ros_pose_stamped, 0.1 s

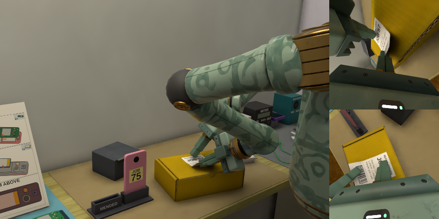R 483 10 92, 31 48 -82, 84 -54 0, 0. L 414 50 96, 80 13 -58, -59 25 -77, 0. Base. Camera -198 879 577, 66 -69 -30, -72 -69 4
right_pose: {position: {x: 0.4830, y: 0.0099, z: 0.0924}, orientation: {x: -0.836, y: -0.460, z: -0.262, w: 0.142}}
right_gripper: {position: 0.0000}
left_pose: {position: {x: 0.4140, y: 0.0498, z: 0.0956}, orientation: {x: -0.567, y: 0.684, z: -0.233, w: 0.394}}
left_gripper: {position: 0.0004}
base: {forward: 0.0000, left: 0.0000, turn_left: 0.000}

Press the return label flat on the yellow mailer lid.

right_pose: {position: {x: 0.4834, y: 0.0096, z: 0.0855}, orientation: {x: -0.836, y: -0.460, z: -0.263, w: 0.142}}
left_pose: {position: {x: 0.4141, y: 0.0498, z: 0.0957}, orientation: {x: -0.567, y: 0.685, z: -0.232, w: 0.394}}
left_gripper: {position: 0.0000}
base: {forward: 0.0001, left: 0.0001, turn_left: 0.000}
